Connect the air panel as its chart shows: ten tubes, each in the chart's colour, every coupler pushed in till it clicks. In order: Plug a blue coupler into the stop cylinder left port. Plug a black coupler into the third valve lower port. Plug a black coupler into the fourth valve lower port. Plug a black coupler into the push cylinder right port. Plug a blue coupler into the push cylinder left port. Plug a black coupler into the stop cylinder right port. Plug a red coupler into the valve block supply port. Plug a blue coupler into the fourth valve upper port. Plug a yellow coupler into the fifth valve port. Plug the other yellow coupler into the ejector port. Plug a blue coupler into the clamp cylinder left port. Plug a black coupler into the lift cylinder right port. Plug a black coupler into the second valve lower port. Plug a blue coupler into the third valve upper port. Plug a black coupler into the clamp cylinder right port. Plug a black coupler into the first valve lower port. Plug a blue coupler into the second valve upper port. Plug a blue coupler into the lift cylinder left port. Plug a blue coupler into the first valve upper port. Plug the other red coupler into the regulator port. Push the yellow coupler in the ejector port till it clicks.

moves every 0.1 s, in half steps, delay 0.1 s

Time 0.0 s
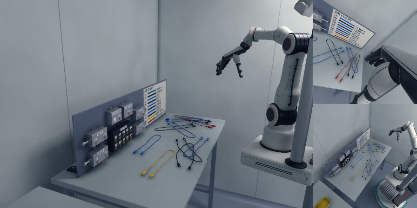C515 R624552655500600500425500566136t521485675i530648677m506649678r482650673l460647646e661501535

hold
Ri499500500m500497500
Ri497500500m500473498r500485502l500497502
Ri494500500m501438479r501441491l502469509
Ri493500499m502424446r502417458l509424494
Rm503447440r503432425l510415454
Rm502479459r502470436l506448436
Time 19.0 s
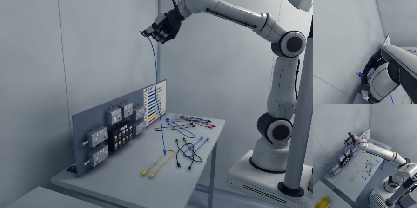C515 R483488536416553509516509598000t525552654i527578657m509564589r486561580l468559572e628500495

R510446441501496506500
R516462422497496504500
R521484402496494501500
R523504392494494499500
R523528390492494497500
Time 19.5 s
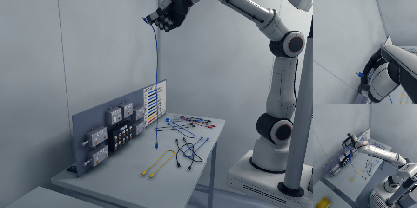C515 R488480513414551505513511599000t525552654i527578657m509564589r486561580l468559572e628500496

R521546392491494494500
R515562399489494492500
R507576410490496490500
R495592424492498490500
R485600436493500491500
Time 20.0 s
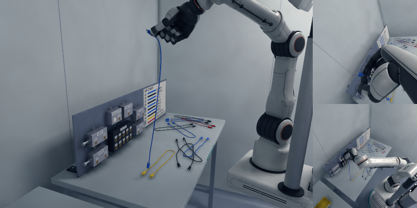C515 R491498486417555500512518598000t525552654i527578657m509564589r486561580l468559572e628500496

R474610449494500489500
R466614462494502489500
R462618473492504488500
R461614481493504491500t501516492i502486492r500500499
R457614489493504491500t502518490i503484490
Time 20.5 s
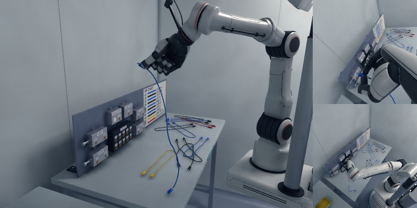C515 R481530476422562499517522596000t525552654i526578657m509564589r486561579l468559572e619501491

R456614494493506491500
R455614502493506491500i503484491
R456614509494504489500
R458612519494504489500
R459610525493506491500
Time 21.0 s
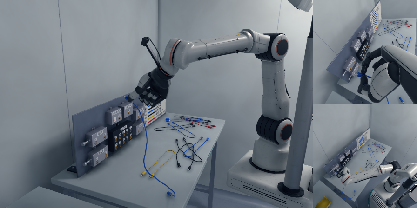C515 R468562476428570500524525594000t524552655i535577658m509564589r486561579l468559572e604504486

R460610532493506491500
R461608536494506489500
R463608540493506491500t505518490i494484489
R462608542495506491500
R462608546495504491500
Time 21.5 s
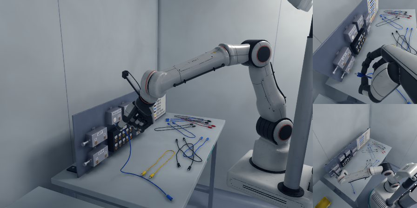C515 R457593486435576500533528590000t523552654i528578657m509564589r486561579l468559572e587511483

R461606548493504491500t506518490i501484490
R465606551493504493500
R465604549495502495500
R467602547495502495500i492484489
R466596545495502495500
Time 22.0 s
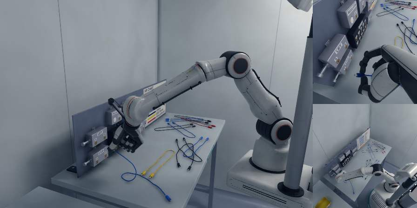C515 R447624498442581498538530588000t524552655i535577657m509564589r486561579l468559572e569523485

R469580537496502497500t507519489
R470566531498500500500i502484491
R474548522
R480532513
R491514505
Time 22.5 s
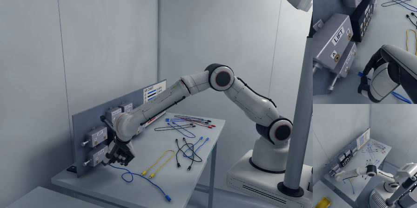C515 R439641505443582496539531587000t525552655i526578657m509564589r486561579l468559572e558534488

hold
R502496500500500500500t505517491i503486492
Rt505513493i502490495m500500499r499501499l500501499
Rt503509495i501493496
hold
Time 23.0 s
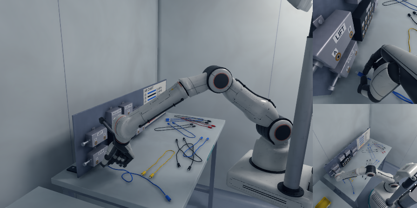C515 R438642506444583496539531587000t527551655i527578657m509564588r485562578l468560571e557534488

Rm500500501
R499498504l501499501
R493498507498496500500
R488500510498494500500
R485502514498494500500
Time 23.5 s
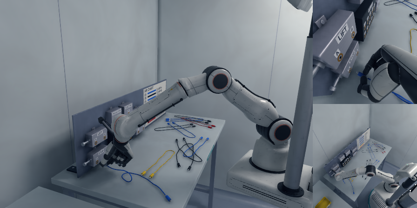C515 R436642507444583494537531587000t527551655i527578657m509564589r485562579l468559572e556535489

R486504512498494498500
R488500510498494498500
R492500509
R495498505
R497496504
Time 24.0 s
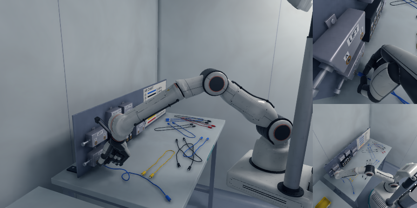C515 R433643509446584491534532588000t527551655i527578657m509564589r485562579l468559572e554538490

R498494502
R500492502t501510495i501492496r500500501
R500490502t501509496i501493497
R500490502t501510495i501492496
R500492502t502511494i502490495
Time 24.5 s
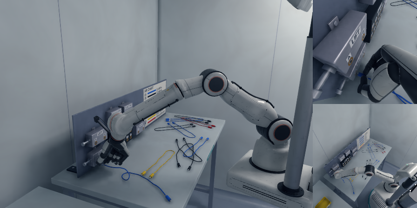C515 R432642509446584491534532588000t526552655i526578657m509564589r485561580l468559572e554538491

Rt502513493i502489493
Rt503515492i503487492
Rt503517491i503485491
Rt503518490i503484490
R498494500
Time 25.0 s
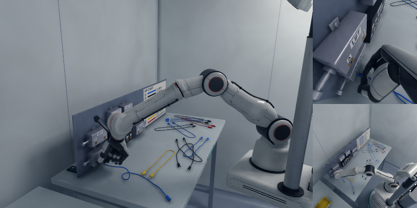C515 R432642510446584491535532588000t526552655i527578657m509564589r485561580l468559572e554538491

R496494501i503483490
Rt503517491i500482489
R494494497
R496496499
R494494499
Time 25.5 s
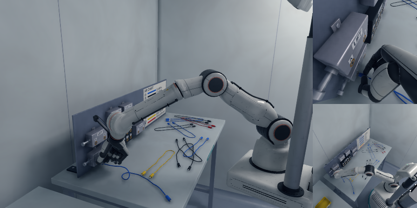C515 R432642510446584491535532588000t525552654i526579658m509564589r485561580l468559572e554539491

hold
R494494499
R492494501
hold
R492494501
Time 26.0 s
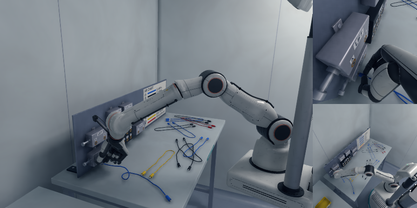C515 R431642510446584492535531588000t525552654i526579658m509564589r485561580l468559572e553540491

hold
R490494500
hold
R489494502
R487492502
R490494500
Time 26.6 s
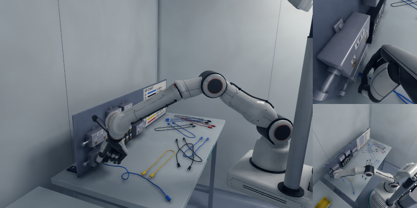C515 R430642510446584492535531588000t525552654i526579658m509564589r485561580l468559572e553541491

R492494501
R490494500
hold
Rt502516491
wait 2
R492494501t503516492i504483489
R496494501t502508497i502491496
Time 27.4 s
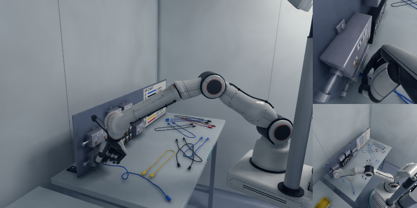C515 R430642511446584492535531588000t524553654i526579658m509564589r485561580l468559572e552541491

R500496500500500500500t501500500i500499500
R502496500t500499500i500501500
Rt500498500i500502500
Rt500497500i500503500
R504498499t500496500i499504500
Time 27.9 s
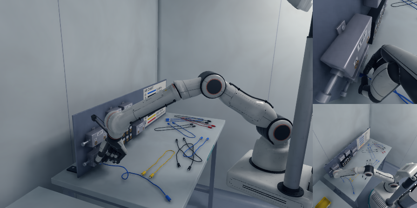C515 R429641511446584492535531588000t524551654i526580658m509564589r485561580l468559572e552541491

R511492498t501491500i499510499m500498507r500500504l500500503
R519486497t501494500m500499508r500497508l501497507
R530480493m500500508r501495507l501498504
R538478490i500501500m499500508r500497507l502498506
R527482495m499499507r500499506l501499506
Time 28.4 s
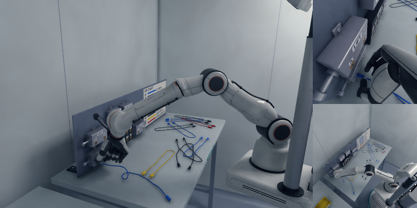C515 R434639510446584492535532588013t524543654i525591657m509563598r486557587l469557578e557534490

Rm500500503
Rm500500503r500500503
R502498500l501500501
hold
Rm500500501
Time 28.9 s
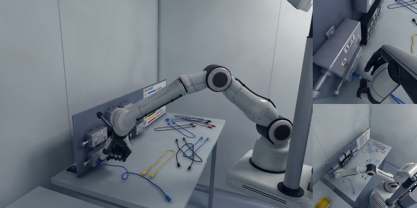C515 R436638509446584492535531588012t524543654i525591657m509562605r486557594l470556584e558534490

hold
R504496501
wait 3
R515488495
R528478491
R540472493502502500500
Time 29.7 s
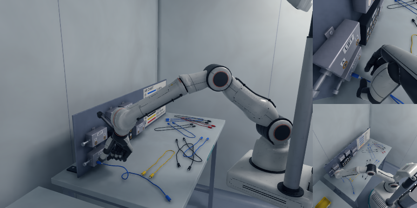C515 R438636508446584492535532588012t525543654i525591657m509562605r486557594l470556584e560530490

R548476504502506498500
R555486524503512496500
R560496543505516493500
R571504561508520491500
R581506573508524491500
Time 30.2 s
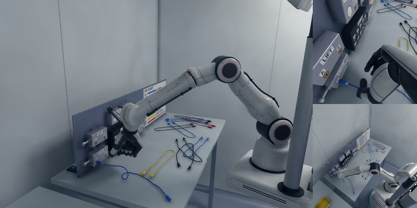C515 R452632515448585500544527585012t525543654i525591657m509562605r486557594l470556584e567523492

R588506578508528491500
R590506580508528491500
R589506582508528491500
R591504583508530489500
R594504581508530489500
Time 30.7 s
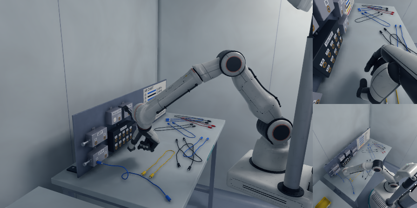C515 R476635538456588518566519573012t525543654i525591657m509562605r486557594l470556584e574518498

R592506581508528491500
R591506583510528492500
R592506581510528492500
R594506581507530493500
R596504581507530493500
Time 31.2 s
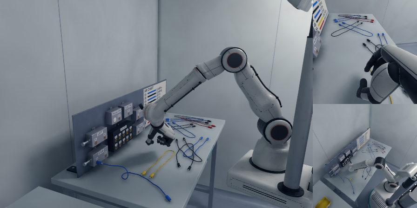C515 R501636561468589534583509555012t525543654i525591657m509562605r486557594l470556584e578516505

R594504579507528493500
R590504577507526493500
R581504571507524493500
R571504561507522495500
R557506546507518497500
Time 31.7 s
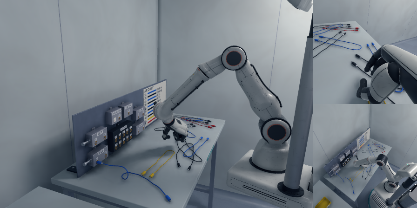C515 R525638582481588544594503534012t525543654i525591657m509562605r486557594l470556584e581515513

R545510534505512497500
R530518524502508498500
R518522513502504498500
R507514505502502498500
hold
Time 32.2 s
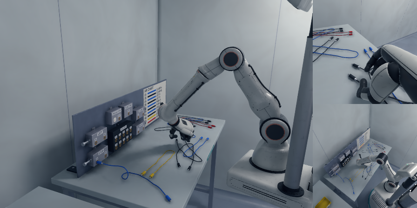C515 R534642589487587548596500526012t525543654i525591657m509562605r486557594l470556584e580517516

hold
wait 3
R502500498
hold
hold
hold
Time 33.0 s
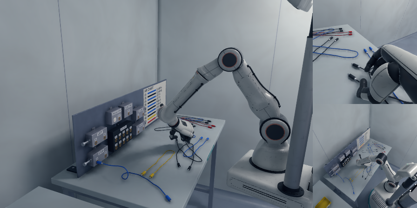C515 R534643589487586548597500526012t525543654i525591657m509562605r486557594l470556584e579517516

R497502520
R492506537
R491514543
R491518539500498500500
R495524528
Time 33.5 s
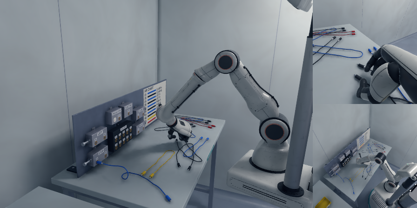C515 R531646597487587548597500526012t525543654i525591657m509562605r486557594l470556584e576521521

R499526516
R501522506
R502520500
R502518498
R502514498t500502500i500497499
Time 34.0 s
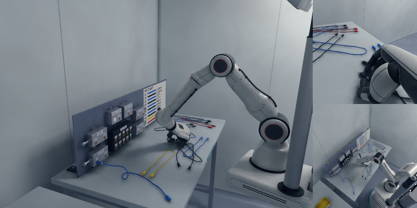C515 R531652600487587548596500526012t525543654i525591657m509562605r486557594l470556584e573525523

Rt500505500i500494499
Ri500495500
R502502500i500496500
Rt499502500i500496500
Rt499502500i500496500
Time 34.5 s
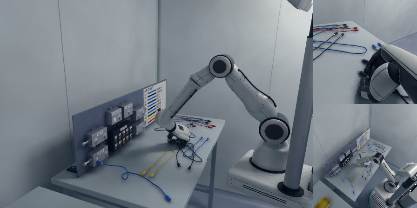C515 R531653600487587548596500527004t525548654i525585656m509562605r486557594l470556584e572525524

Rt499502500i500496500
Rt499503501i500496501
Rt499503501i500496501
Rt499499500i500499500
Rt500502498i501497498m500500499r500500499l500500499
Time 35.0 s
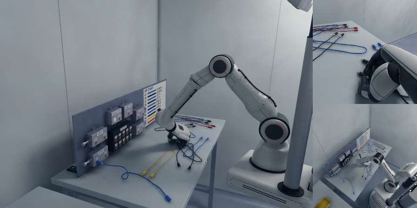C515 R531653600486587548596500527000t525550655i526581657m509562605r486557594l470556584e572525524

Rt500506497i501494496m500500495r500500496l500500496
Rt500508497i501493496l501500496
Rm500500495r500500496l501501496
Rt500507498i501493498m500500496r500500496l501501496
Rt501507498m500500496r500501496
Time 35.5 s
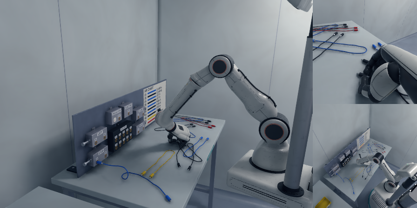C515 R531653600487587548596500527000t525552653i526579655m509562598r486557588l470557579e572525524

Ri501493497m500500496r500501496l500501497
Rt501508497m500500496r500501496l500501497
Rm500500496r500501496l500501497
Rm500500496r500501496l500501497
hold
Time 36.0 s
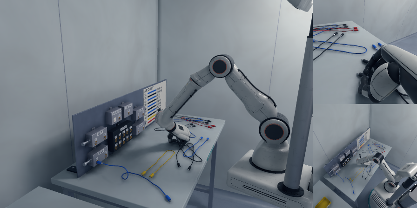C515 R531653600487587548596500527000t525552654i526578656m509562592r486558582l469558574e572525524

R502500498t501510496i501491496m500502498r499502498l500501499
R502488498t502515493i503486492
R500476498500498502500t502516493i503485492r499502499
R489460494500494502500t502513494i502488493m500500499r500502499
R476450486500490502500t501509496i501492496m500500498r500502498l500500499
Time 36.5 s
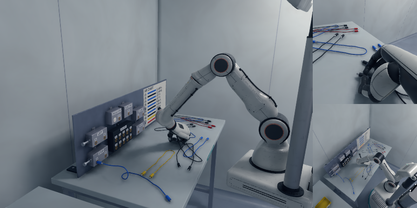C515 R529648599485587548596501529000t524552654i526578656m509564589r486561580l469559573e575522522

R459444477497484504500t502509496i502491496m500500499r500501499
R445442468495480505500t502508497i502493497
R428442459494472509500
R419448453494466511500i501493496
R414462447492464511500t502510496i501491495
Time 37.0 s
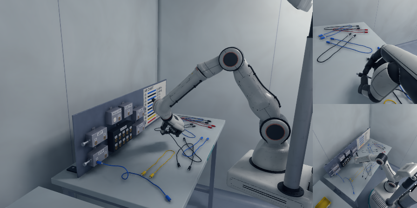C515 R511633589470587539587508549000t525552654i527578657m509564588r486561579l468559572e581515513

R410478444490462512500t502511495i501489494
R406490443489458514500t502513494i502488493
R407500441489456514500t503515493i503486492
R411506442488458512500t503517492i503485491
R414508445488460512500t503517491i502484490
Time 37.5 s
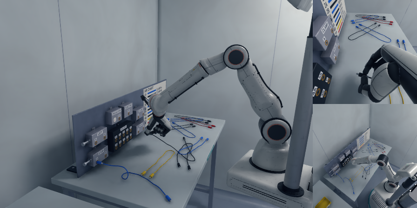C515 R484631571451586515561522576000t525553654i527578657m509564588r486561579l468559572e582514509

R427512455490464512500
R435516462492470511500
R449524479493480507500
R459532493495488505500
R471536503
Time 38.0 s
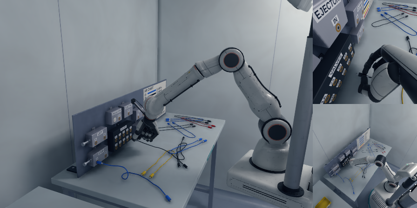C515 R467637562444583497540530586000t525553654i529578657m509564588r486561579l468559572e575518510

R483528507499498504500
R493516507
hold
Rt503516492i500485491
Rt503511494i499489494
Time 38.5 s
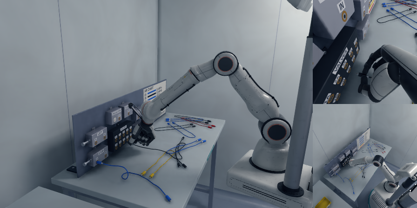C515 R464641563443582496539531587000t525553654i527578657m509564588r486561579l468559572e572521511

Rt503508496i500493496
Ri501493497
hold
R502498502
R493498507499502496500
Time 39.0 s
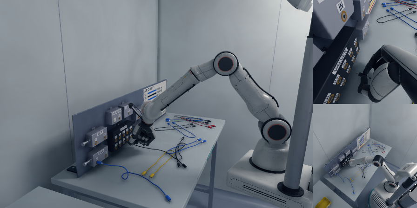C515 R464641563443582496539531587000t526552654i526579657m509564588r486561579l468559572e572521511

R482498511497504493500
R478498512497506493500i502492496
R480498513497506493500t502510495i502490495
R486498508t502512494i502488493
R493498505500500498500t502514493i502487492
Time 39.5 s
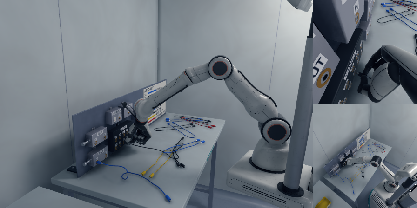C515 R458642566448585496545531584000t526552654i526579657m509564588r486561579l468559572e567526513

Rt503513494i503488493
R498496502t502508496i501492496
R498496502i501493496
Rt502509496i501492496
R500496502t503511495i502490495
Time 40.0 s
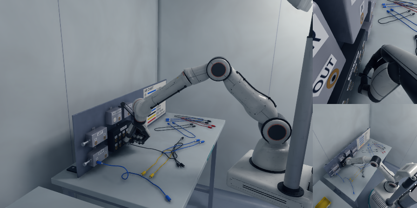C515 R457642566448586497544530584000t525552654i526578657m509564588r486561579l468559572e566527513

Rt503512494i502489494
Rt503514493i502487493
R502496502t503516492i503486492
Rt503518491i503484491
hold
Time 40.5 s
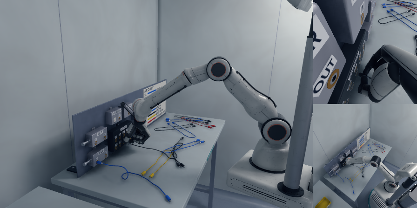C515 R457642566448585496544530584000t525552654i526578657m509564588r486561579l468559572e566527513

Rt504517491
R500496502
R497494504
hold
R497494504
R495492505
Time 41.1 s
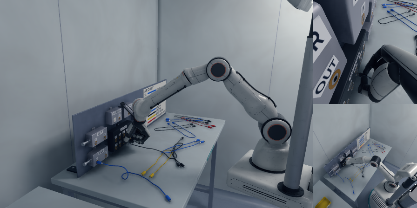C515 R457642566448586496544530584000t525552654i526578657m509564588r486561579l468559572e566527513

hold
R495492505
R493492505
hold
R493492505
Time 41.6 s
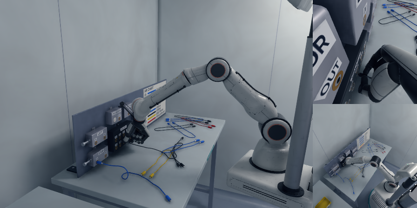C515 R457641567449586497545530584000t524553654i526579657m509564588r486561579l468559572e565528514

R491492505
hold
R491492505
R489492504
R489494506
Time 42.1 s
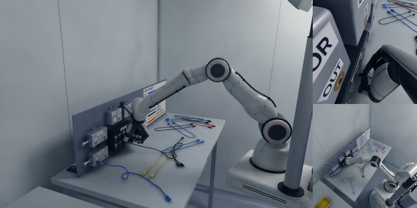C515 R456641567449586497545530584000t524553654i526579657m509564588r486561579l468559572e565528514

R489494506
R491494505
R491492503
hold
hold
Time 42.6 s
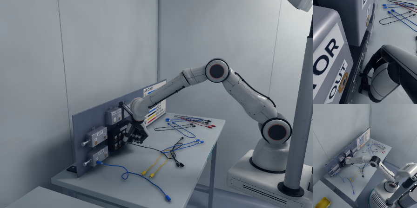C515 R455641568449586497545530584000t524553654i526579657m509564588r486561579l468559572e564529514

hold
hold
R495496503t504511494i502489494
R500498502500500500500t501503499i501497499
R502498500t500499500i500501500
Rt500499500i500502500
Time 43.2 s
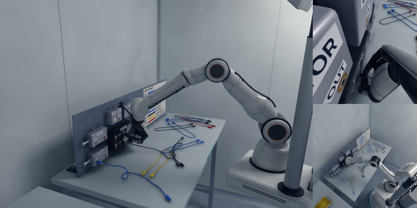C515 R455641568449586497545530584000t524552654i526579657m509564588r486561579l468559572e565528514

Rt500498500i500502500
R504496499t500497500i499502500
R511492498t500493500i499508500m500499504r500499502l500499502
R517486497t501492500i499510499m500499508r501495505l501497507
R529480495t500495500i499507499m500500510r500499507l501498505
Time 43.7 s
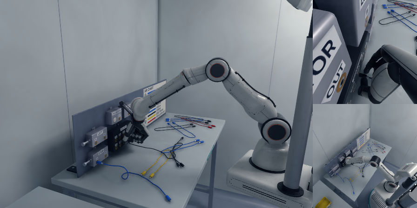C515 R457640567449586497545530584009t524545654i525588657m509563593r486559581l468558574e566527513

R540476491t500498500m500500509r500499505l501498508
R530484493m499499507r499499509
Rm499500503l501499506
R502500500i500499500m500500503r500498504l501500503
Rr500500502
